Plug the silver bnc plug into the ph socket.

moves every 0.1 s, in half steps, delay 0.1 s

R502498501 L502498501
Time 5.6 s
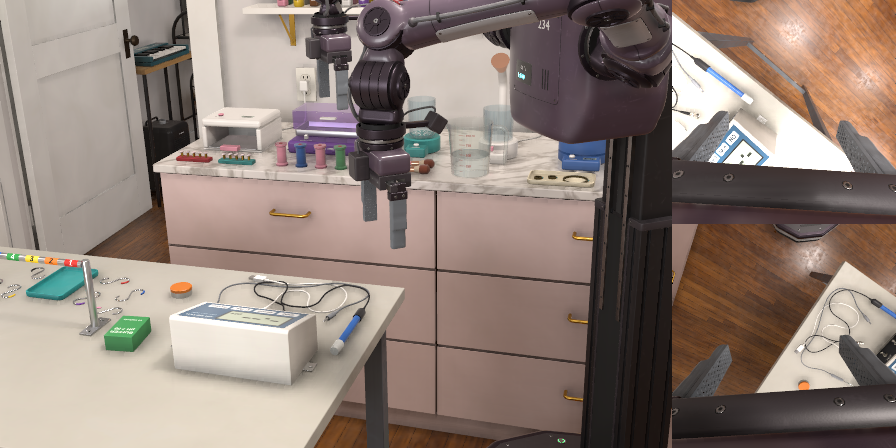C521 R497594659500600500527500404110e537513722 L514618547500600500528500404110e585531533

R497500486497492501500
R486502461494478506500
R478502447493468508500
R477502442491466506500
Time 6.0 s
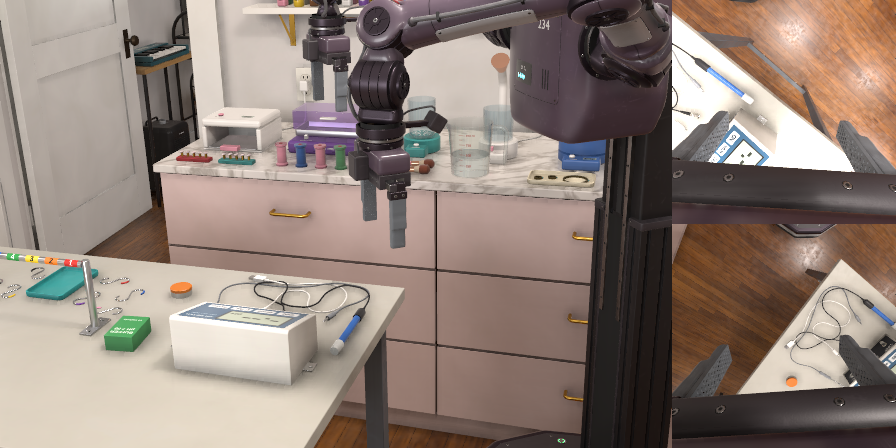C521 R495594653498600497538498408110e536513720 L514618548500600500528500404110e585531533

R477502442491468506500
R478502444490468508500
R479502445490466508500e491502464 L502498504
R479502445491466506500e492502460
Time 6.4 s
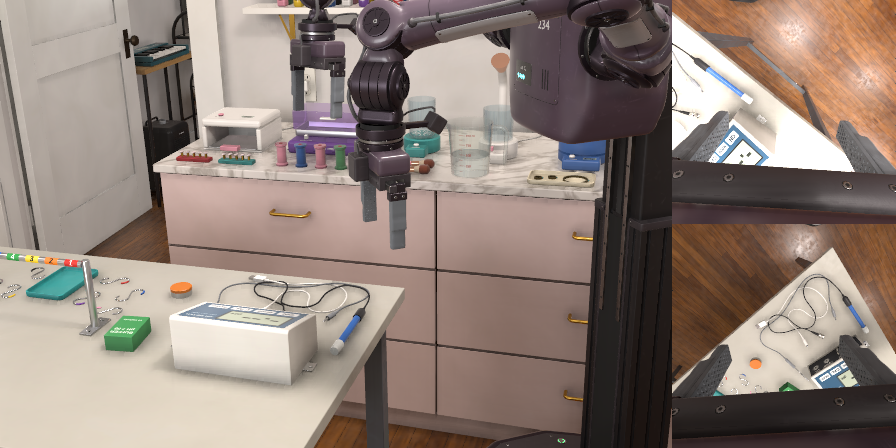C521 R489595640494599490561495421110e533514713 L514618547500600500528500404110e585531533

R479500445491468506500e489506461
R479502445490468508500e489508461
R478502444490468508500
R479500445491468506500
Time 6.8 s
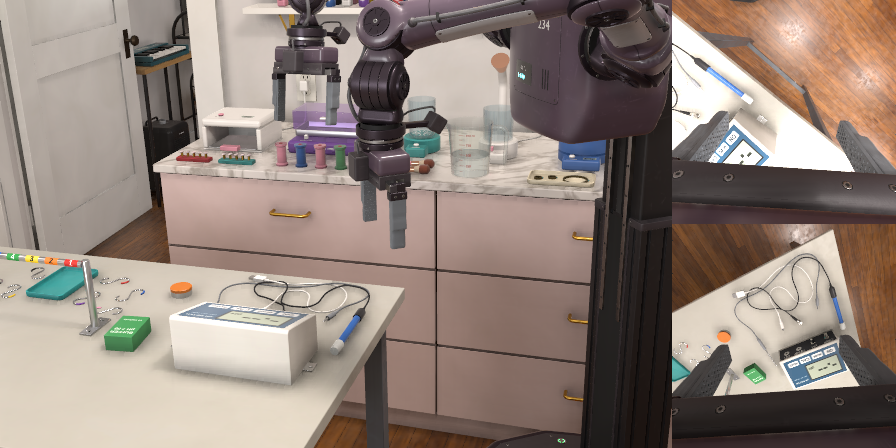C521 R484596627493598482579495439110e532514704 L514618547500600500528500404110e585531533

R480500444491468506500
R479502445490466508500
R479502445490466508500
R479500445490468508500
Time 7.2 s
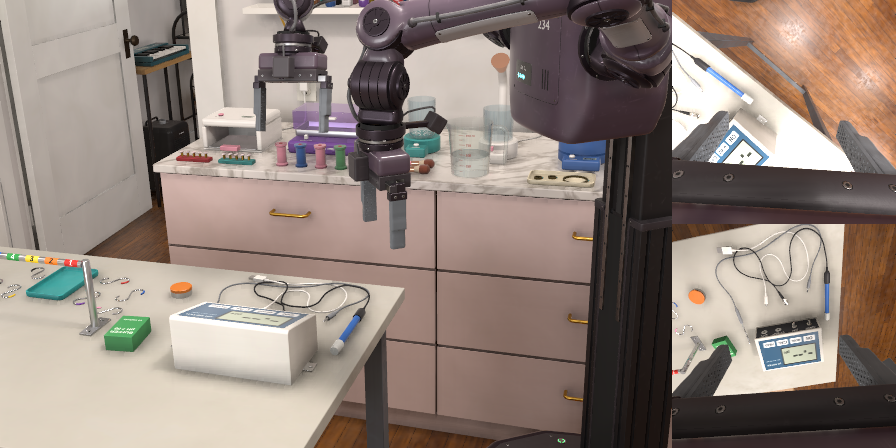C521 R478596614493596474592496462110e530517696 L514618547500600500528500404110e585531533

R481500446491468506500
R481500446491468506500
R486502461492476505500
R495500485
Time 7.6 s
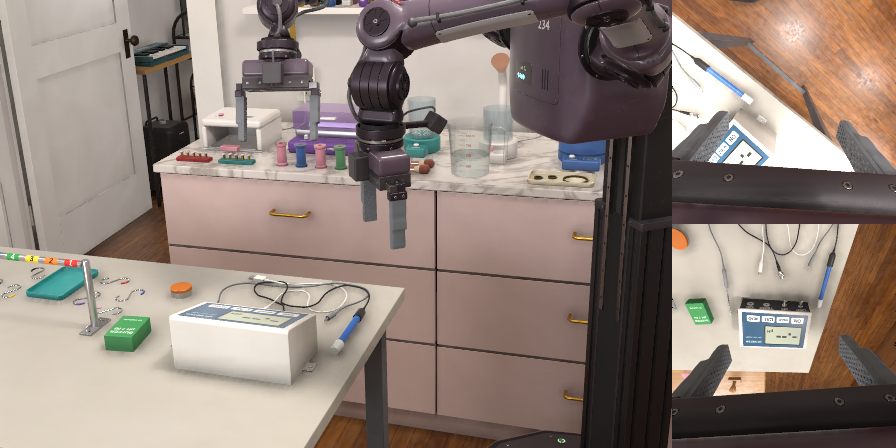C521 R473597601496594467599499486110e528521686 L514618547500600500528500404110e585531533

hold
R504496505499500502500
hold
hold
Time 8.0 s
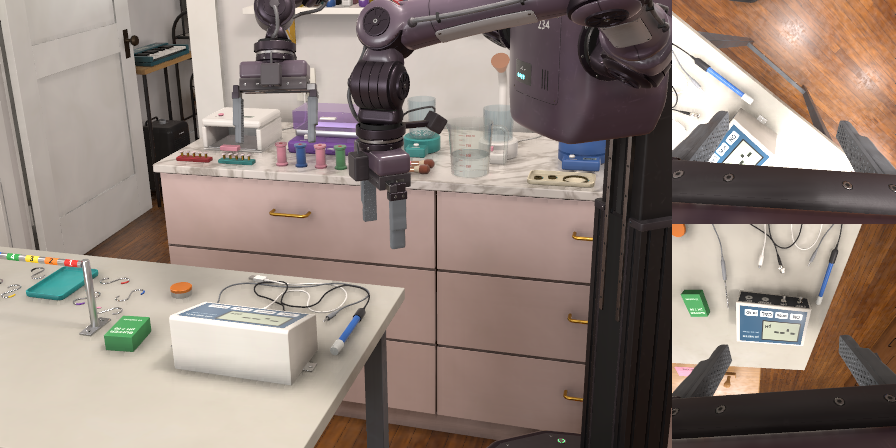C521 R473597601496594466599500488110e528522685 L514618547500600500528500404110e585531533

hold
hold
hold
R503498507
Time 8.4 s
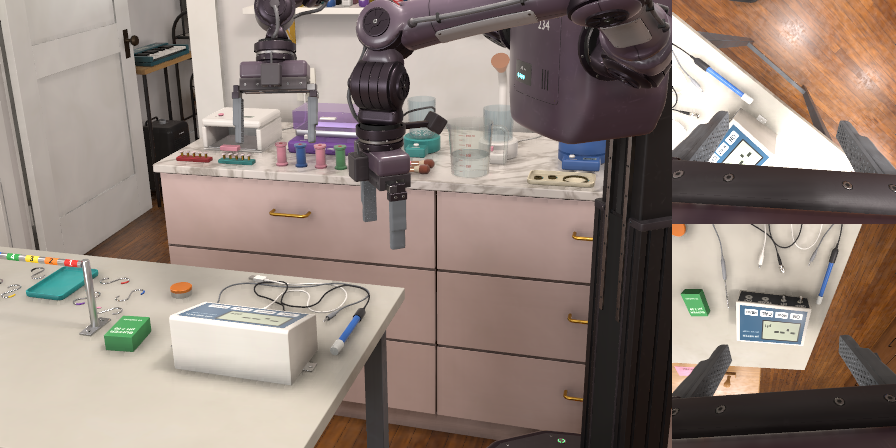C521 R473597600496594466599500488110e528522685 L513618547500600500528500404110e585531533

hold
hold
hold
R503500502
R502506504e502506492 L503504502e493508503
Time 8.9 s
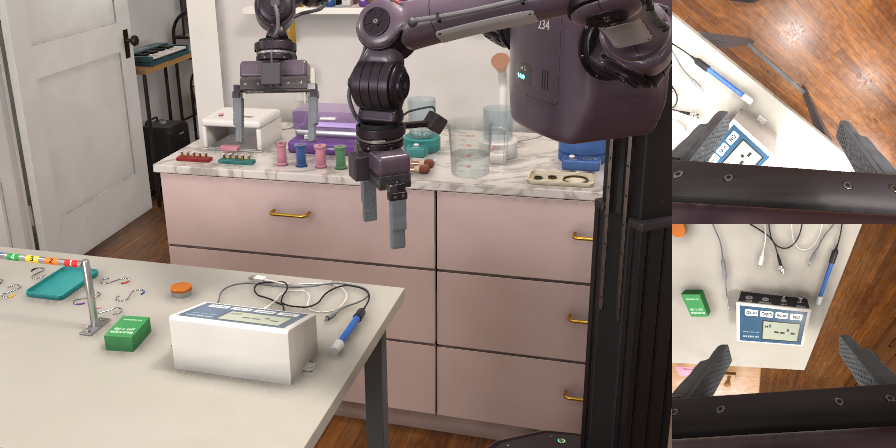C521 R473597601496594466599500488110e528522685 L514618547500600500528500404110e585531533

R502514504e502516492 L503514502e493518503
R502524504e500532493 L502524504e492528505
R502534504e498544492 L501534503e492538505
R501544503e497550493 L501542503e492546502
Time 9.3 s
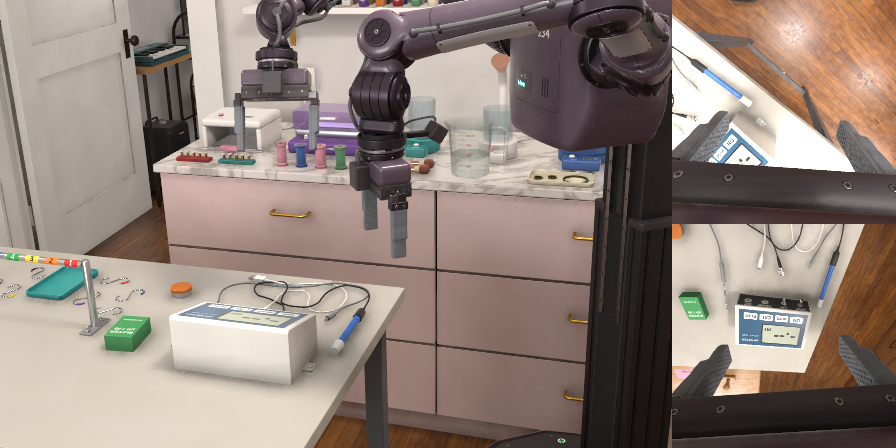C521 R473601601496594466599500488110e528524685 L514623547500600500528500404110e585534533

R501550503e494552494 L501550503e492548502
R502548504e497550493 L502548504e492546502
R503544502e497548493 L503544502e493546503
R503540502e497546493 L503540502e493542503
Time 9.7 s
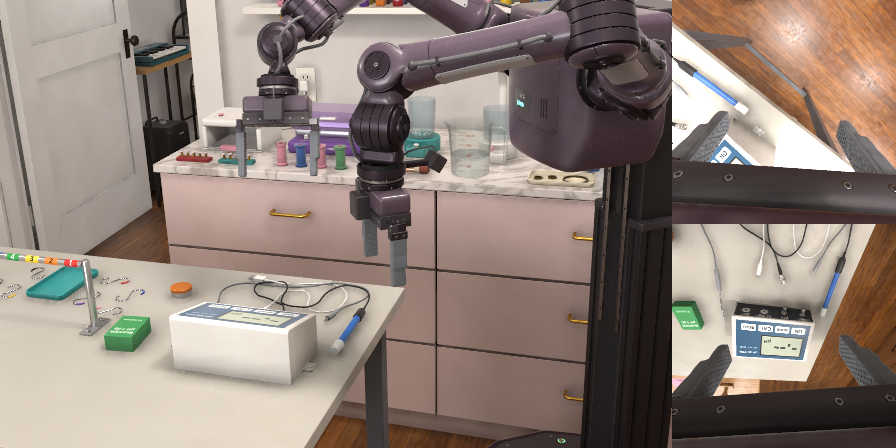C521 R473612601496594466599500488110e528535685 L514634547500600500528500404110e585545532

R502536504e500544493 L502536504e493540503
R502538504e500544493 L501536503e492542505
R502540504e497546493 L501540503e493542503
R502538504e497544493 L503538502e493540503
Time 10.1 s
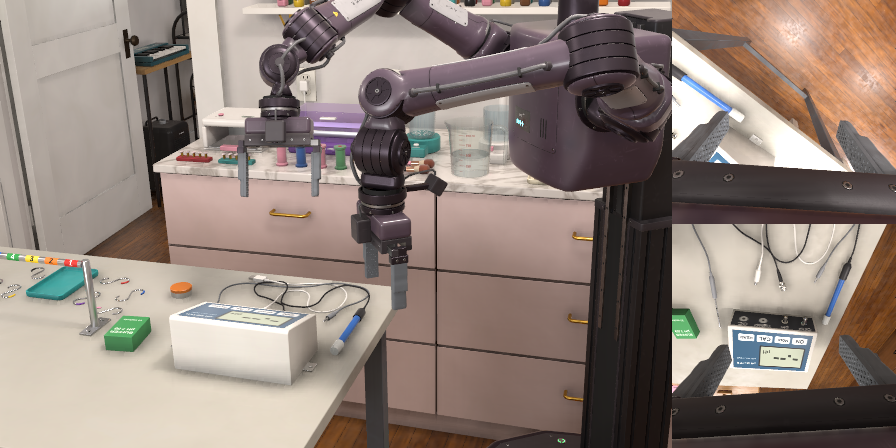C521 R473621601496594466599500488110e528544685 L514643547500600500528500404110e585554532

R501534503e500542493 L503534502e493538503
R502536504e500544493 L501536503e493540503
R503538502e499546495 L501538503e492542505
R502538504e497546493 L502538504e493542503
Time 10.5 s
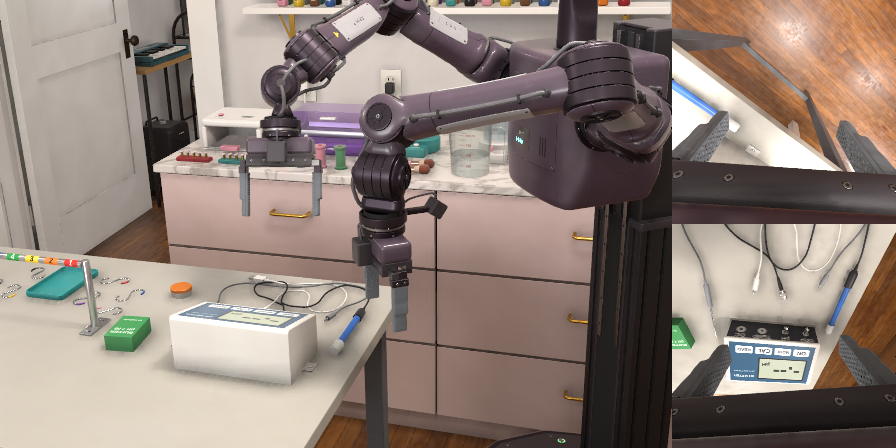C521 R473630601496594466599500488110e528552685 L514652547500600500528500404110e585562532

R501538503e497544493 L502536501e493540503
R501536503e500542493 L502536501e493540503
R503536502e500544493 L502536504e493540503
R503536502e499546495 L502536504e493540503
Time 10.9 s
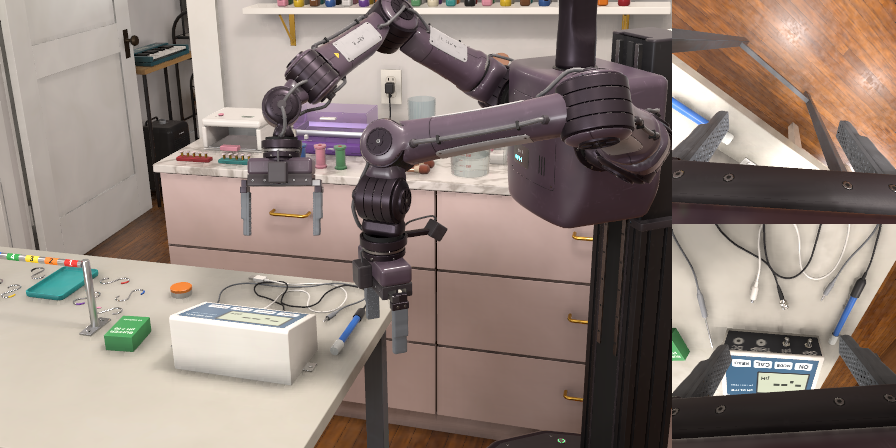C521 R473639601496594466599500488110e528561685 L514661547500600500528500404110e585571532

R502538504e499544495 L501536503e493540503
R501536503e499544495 L502536501e493540503
R501528503e501540494 L502530501e495538504
R502520504e502532492 L502518501e495528504
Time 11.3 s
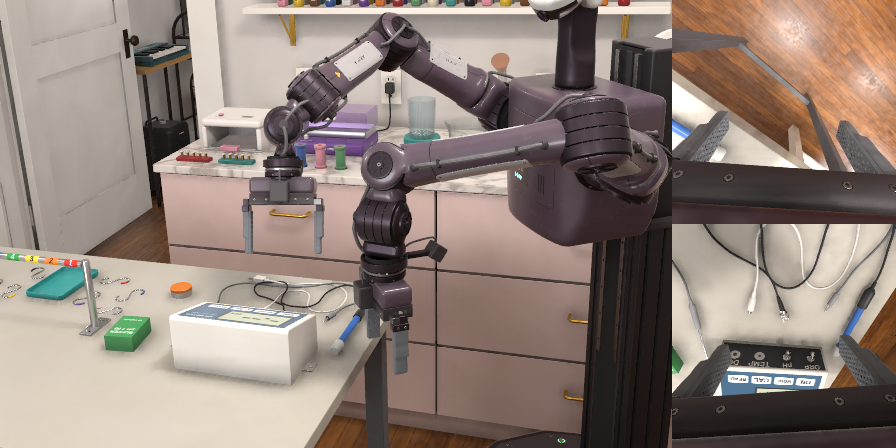C521 R473647601496594466599500488110e528570685 L514669547500600500528500404110e585580532

Re501518494 L502506504
hold
hold
hold
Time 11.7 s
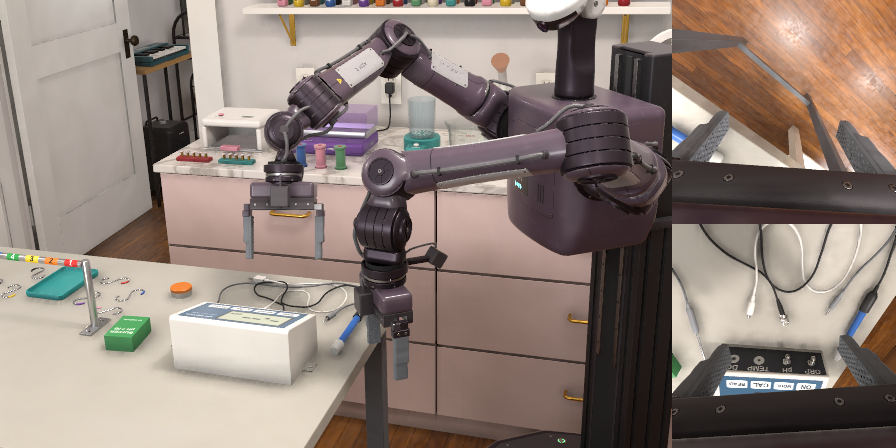C521 R473649601496594466599500488110e528573685 L514670547500600500528500404110e585584533

R502502501
R502502501500500500460
R501514498495496501460
R499534495487488502460
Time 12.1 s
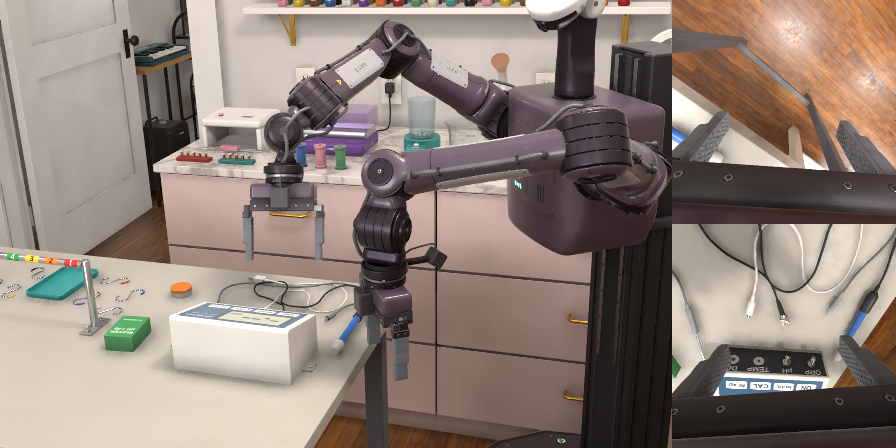C521 R473649600496594466599500488110e528574685 L514671547500600500528500404110e585584533

R495544492484484500500
R496546491484484500500
R496542491484484500460
R500536493486486501460
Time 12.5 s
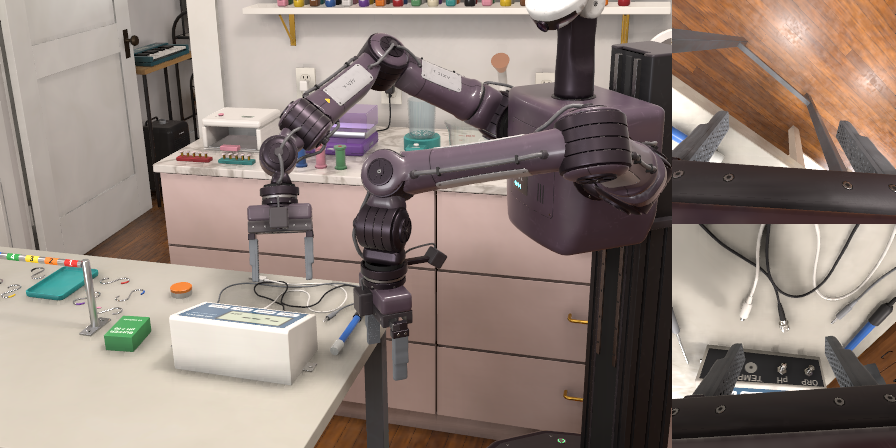C521 R472659598501589455600500500074e523580689 L514671548500600500528500404110e585584533

R499522497490492501460
R502508501496496500473
hold
hold
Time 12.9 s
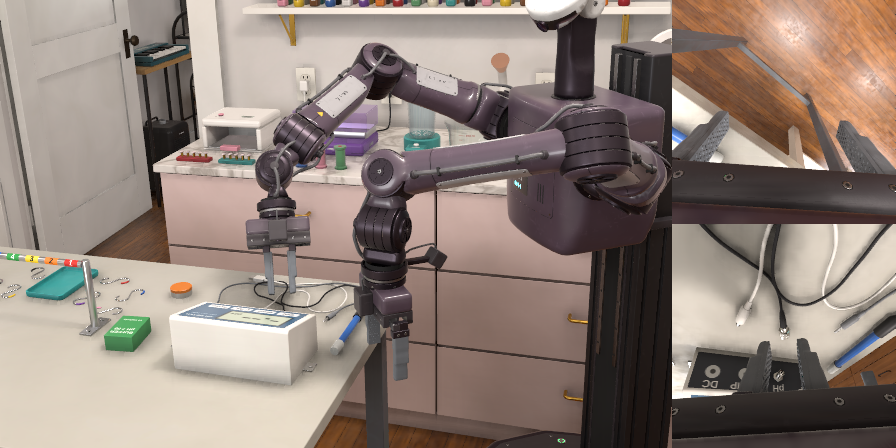C521 R472664597503587450600500506026e521585691 L514671547500600500528500404110e585584533

R501520505
R500540507
R501540505
R502528501499500502500
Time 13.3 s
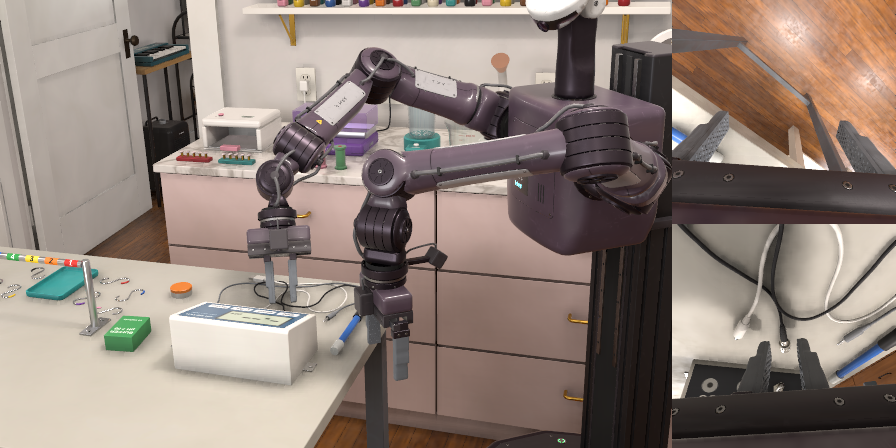C521 R472669598504587450600500506026e520588691 L514671547500600500528500404110e585584533

R503518499
R503512499
hold
R502502501
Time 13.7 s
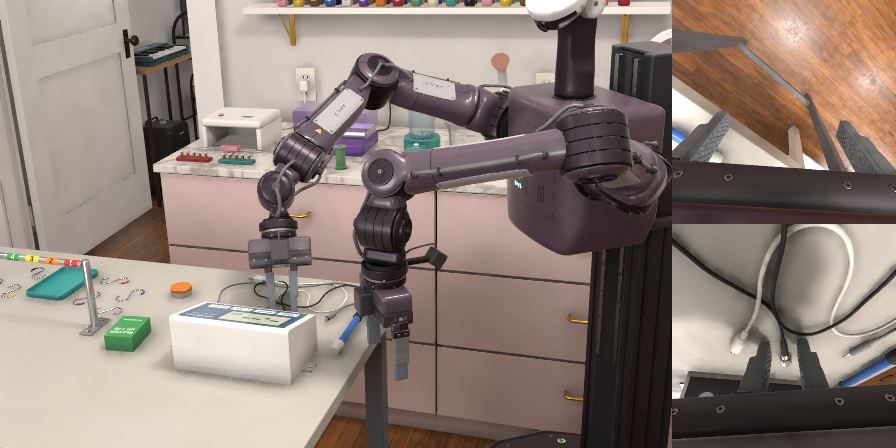C521 R472673597503586450600500507026e519590691 L514671547500600500528500404110e585584533

R502500501500500500474
hold
R502498504
hold
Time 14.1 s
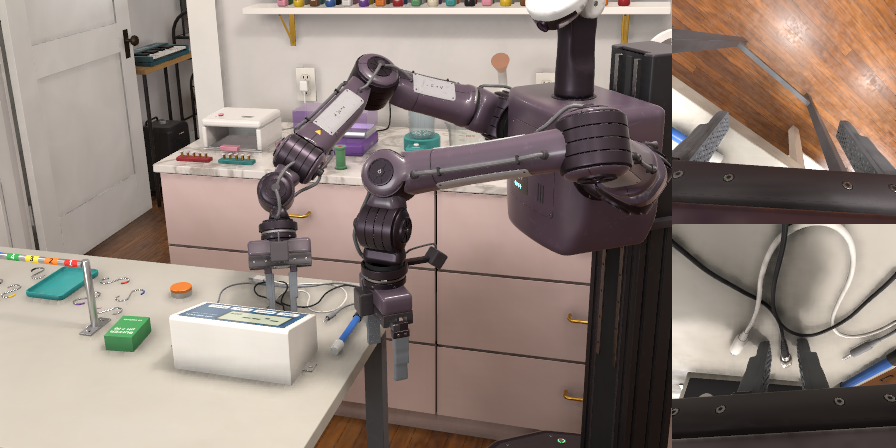C521 R472674597503587450600500506026e519590690 L514671547500600500528500404110e585584533

hold
hold
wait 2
R503476499500504493500
R505456496498510485500
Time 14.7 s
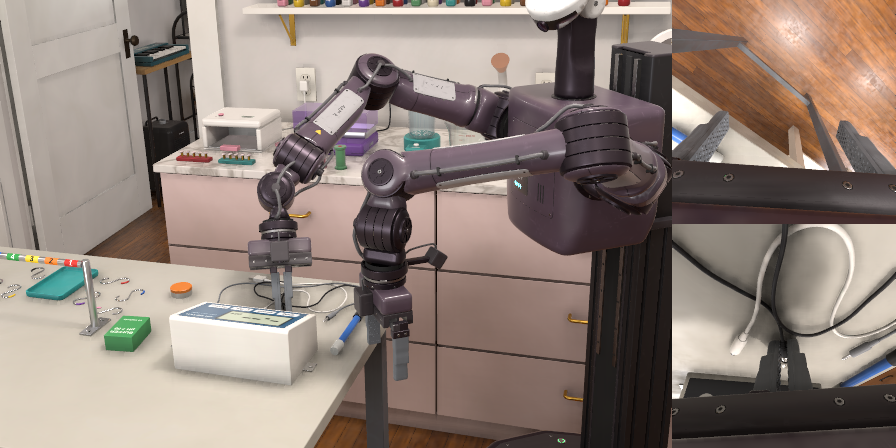C521 R472674597503587450600500507006e519590690 L514671547500600500528500404110e585584533

R509462494497514477500
R510480495496516472500
R510488492495518469500
R508490491495518469500
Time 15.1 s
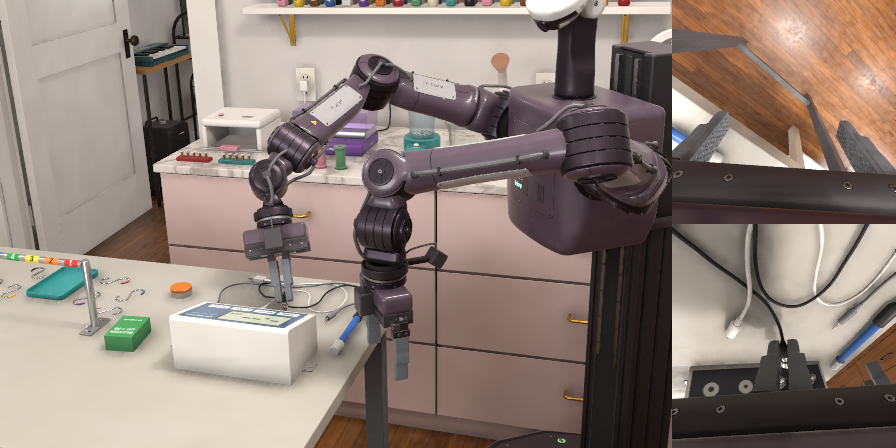C521 R473667595510585448599487498006e519591690 L514671547500600500528500404110e585584533

R510494492497518470500
R510498492497518470500
R510500492495518469500
R508502491495518469500
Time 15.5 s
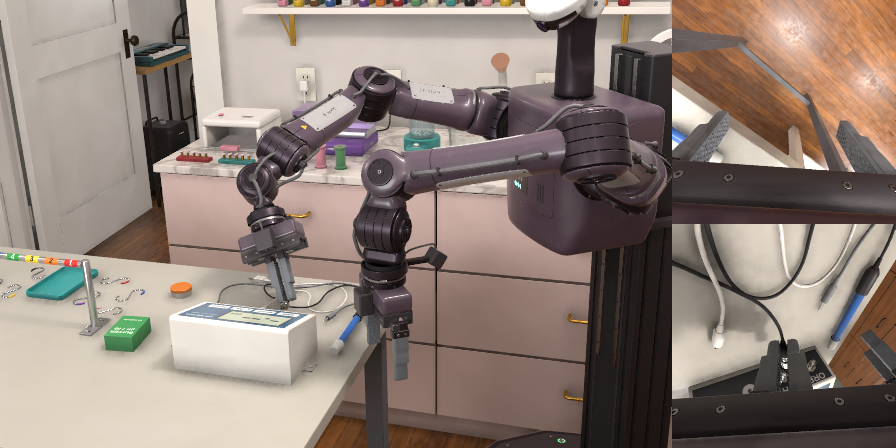C521 R474666593523578443591461484006e517597688 L514671547500600500528500404110e585584533

R508504491495520469500
R510504492496518472500e496528495
R507500497497510482500
R503498502
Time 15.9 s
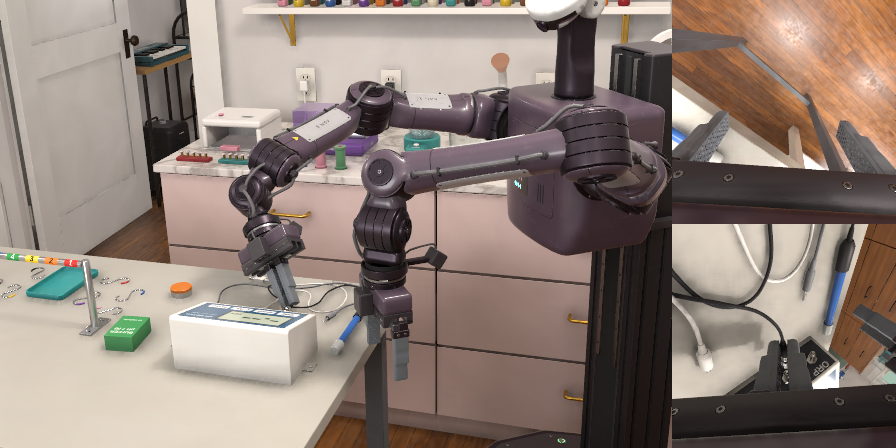C521 R476667590532570436576441473006e516603688 L514671547500600500528500404110e585584533

hold
hold
hold
hold
